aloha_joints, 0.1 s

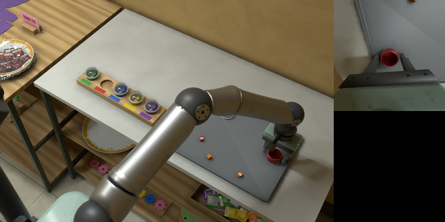R joints 9 59 -31 69 31 60 -40, 631 -279 30, 0 0 -100, 4 100 0, 61. Torso joints 488. Base. Camera -213 -367 1181, 54 34 -77, 55 -84 1
[0.153, 1.031, -0.543, 1.203, 0.540, 1.046, -0.701, 0.56, 0.488, 0.000, 0.000, 0.000]

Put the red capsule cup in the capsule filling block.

[0.153, 1.031, -0.543, 1.201, 0.540, 1.048, -0.701, 0.37, 0.488, 0.000, 0.000, 0.000]
